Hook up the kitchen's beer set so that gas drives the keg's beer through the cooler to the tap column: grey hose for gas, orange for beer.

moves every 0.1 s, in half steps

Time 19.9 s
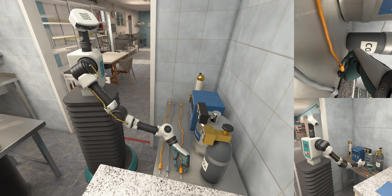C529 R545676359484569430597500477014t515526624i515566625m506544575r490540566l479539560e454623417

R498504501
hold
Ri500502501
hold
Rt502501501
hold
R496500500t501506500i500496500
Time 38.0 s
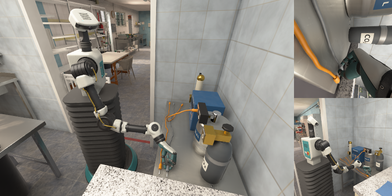C529 R527675362484570430597500477005t515531624i516559625m506544574r490540565l479539559e434633415

Rt503532486i506469484m500500497r500500497
R499492503t504532486i506469484m500500497r500500497l501501497
R499482503m500500497r500500497
R500466500m500500497r500500497l500500498
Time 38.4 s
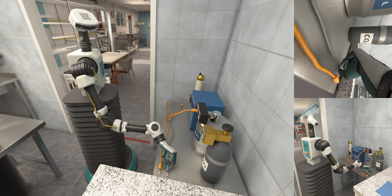C529 R527674362484570430597500478004t515533624i516558625m506544570r490540561l479540555e434633415

R499450498m500500497r500500497l500500498
R498432494500498500500
R500418488501492502500m500500497r500501497l500501498
R501406487501482502500
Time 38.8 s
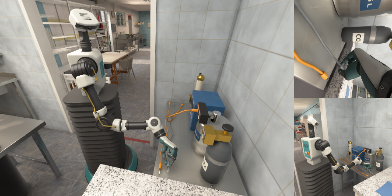C529 R527661361485570430598500480004t515533624i516558625m506544566r491540558l479540553e433633411

R502398489501474502500m500500497
R505396492500464504500r499501499l500501499
R509402499500456507500
R512418507499452513500
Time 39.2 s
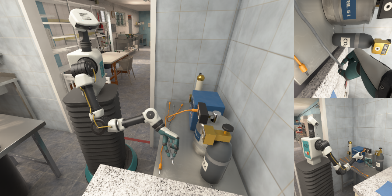C529 R529641359501570428600503504004t515533624i516558625m506544564r490542556l478541551e430628399

R516434511498450515500t505531486m500501499r500502499
R522450512498448515500
R524460511498448515500
R523466509498448515500
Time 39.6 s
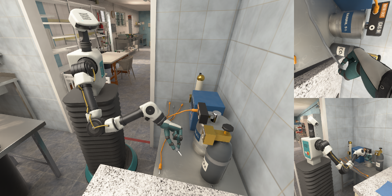C529 R534631361519569431591515540004t515533624i516558625m506545563r490543556l478542551e431621388

R521468508500448514500
R521468508500448512500
R521466508501448509500
R520462509503446505500
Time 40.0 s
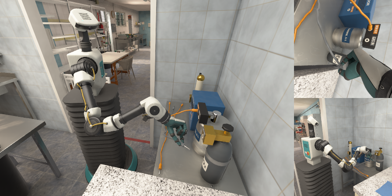C529 R540625362537571440568523570004t516533624i516558625m506545563r490543556l478542551e434612379

R516456511503444501500
R513450513502448496500
R509450513503454493500
R506454513505462492500
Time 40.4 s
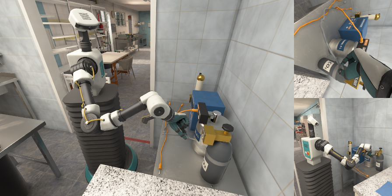C529 R544616365557571459539521590004t516533624i516559625m506545563r490543556l478542551e436602371

R504460510505470492500
R501468509503478493500
R500476507501486494500
R499484506501492497500
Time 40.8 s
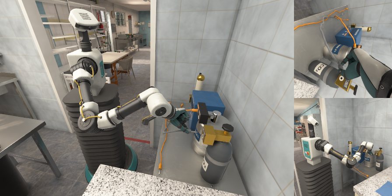C529 R545609367566569471524518595004t516533624i516559625m506545563r490543556l478542551e436597368

hold
R499496503500498500500
R499496503
hold
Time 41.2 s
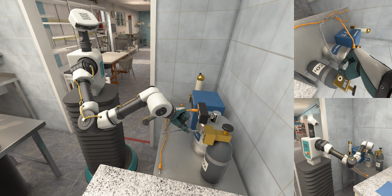C529 R545609367567568472522517596004t516533624i516559625m506545563r490543556l478542551e436596368

hold
R499496498
R500498493499500503500
R501498490500500504500
R502498492500500504500
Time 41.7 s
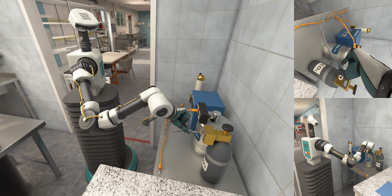C529 R546609365566570472522518596004t516533624i516559625m506545563r490543556l478542551e438596368

R502498492
R504496491500500504500
R504496491
R502496492
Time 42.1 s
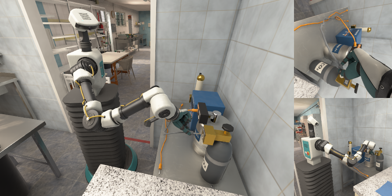C529 R547609363565571473521517596004t516533624i516559625m506545563r490543556l478542551e441596370

R502498492501500502500
R504498491
R506498494499500503500
R505496497
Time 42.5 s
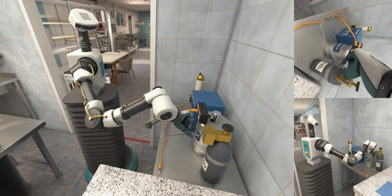C529 R548610361564572473521517596004t516533624i516559625m506545563r490543556l478542551e443596371

R507494500
R508496502
R507496500
R507496500
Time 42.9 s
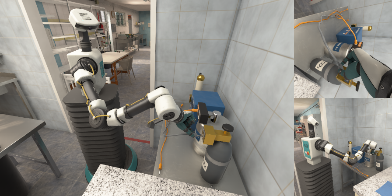C529 R550610360563573473521518596004t516533624i516559625m506545563r490543556l478542551e447596373

R506496501
hold
hold
hold
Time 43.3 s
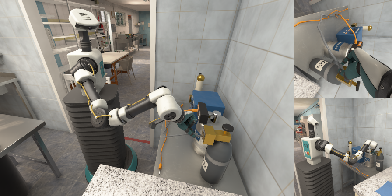C529 R551610360563573473521518596004t516533624i516559625m506545563r490543556l478542551e448596374

R503494501
R509494499
R512494500
R513496499
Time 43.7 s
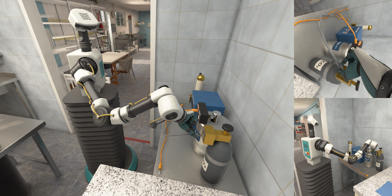C529 R552609360563573473521518596004t517533624i516559625m506545563r490543556l478542551e450596376

R515496498
R518498495
R515498498
R513496499
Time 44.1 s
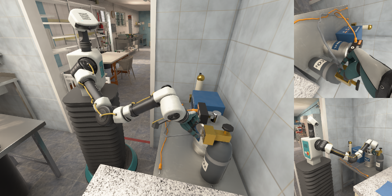C529 R554609360563573473521518596004t518533624i517559625m506545563r490543556l478542551e453595378

hold
R511498498
hold
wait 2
R504498500t500526489i504472487
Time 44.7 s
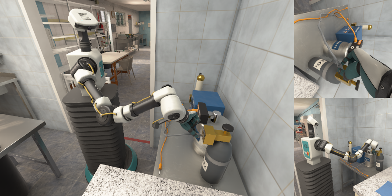C529 R554609360563573473521518596004t518533624i517559625m506545563r490543556l478542551e454595378

R501500502t500511497i502488496
R498500501t500499500i500501500
R495500503t500497500i499503500
R486502504t500496500i499504500
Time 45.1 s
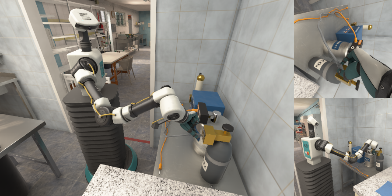C529 R554610360563573473521518596008t518531624i517561626m506545563r490543556l478542551e452596377

R475504506
R471504507
R474502507t499500500i499502500m500500502r500499502l500499501
R483500506t498500500m500499506r500498506l501498505
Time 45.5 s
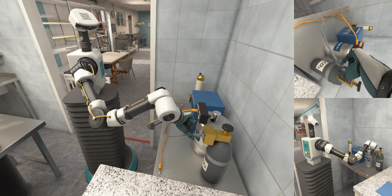C529 R549611360563573473521518596012t518528624i516564626m506545563r490543556l478541551e445597373

R493498504m500499504r500499504l500499504
Rm500499507r500497504l500499503
Rt499500500m500501504r500498504l500500502
Rm500501504
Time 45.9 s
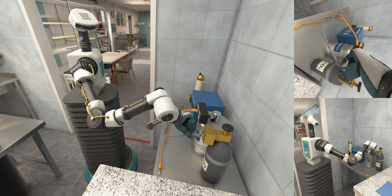C529 R548611361563573473521518596012t516528624i516565626m506544571r490540562l478540556e444597372

Rt499504501i500493500m500500504r500501504l501499504
Rm500499503
Rt500505500i501493499
Rt500506500i501493500
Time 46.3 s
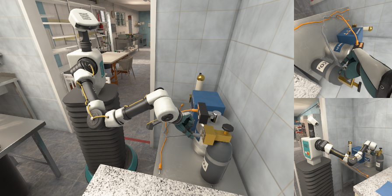C529 R548611361563573473521518596004t515532625i516559626m506544574r490540566l479539560e444597372

Rt500506500i501494500
Rt500505500i501494500
Rt500506499i501493498
Rt500507499i501492498
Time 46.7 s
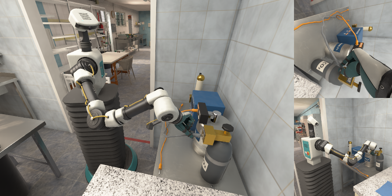C529 R548611361563573473521518596000t515536625i517555626m506544574r490541566l479539560e444597372

Ri500497499
Rt501517494i503482493m500500499r500500498l500501499
Rt503529487i506471486m500500497r500500497l501500497
Rt505540479i508462477l501500497
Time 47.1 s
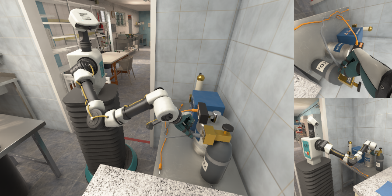C529 R548611361563573473521518596000t516536625i517551626m506544573r490541565l479539558e444597372

R503498501t503535484i506469483m500500497r500500497l501500497
R509496499t503537481i507466480m500500497r500500497l500500497
R514496500t504540479i508463477m500500497r500500497
R521494499t504544475i509460473m500500497r500500497l500500498
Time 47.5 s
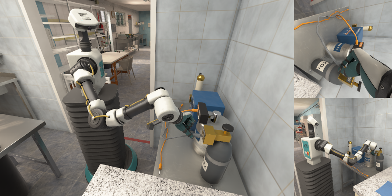C529 R549611360563573473521518596000t517537625i517550625m506544569r490540561l479539555e446597373

R527494497m500500497r500500497l500501498
R533494496t504543475m500500497l500501498
R537496495m500500497r500501498l500501498
R534498497m500500497
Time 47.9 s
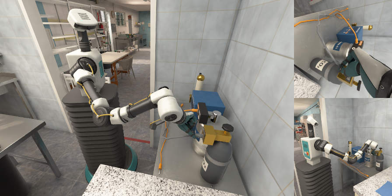C529 R552611359562573473521518596000t517538625i517550625m506544565r491540558l479540552e452596377

R528496499m500501498r499501499l500501499
R529496498500500496500m500501498r499501499l500501499
R522498498
R510500501r500501499
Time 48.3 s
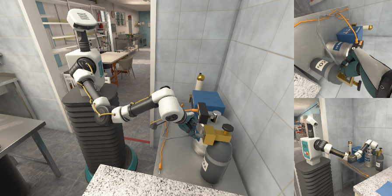C529 R552611359562574473521517596000t517538625i518550625m506545563r490542557l478541551e453596378

R501502502r500501499l500501500
R496502505
R494500506
R494500506r500501500
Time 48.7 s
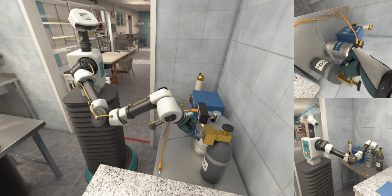C529 R551611360563572473521518596000t517538625i517550625m506545562r490542556l478542551e448596375

R497500507
hold
hold
hold
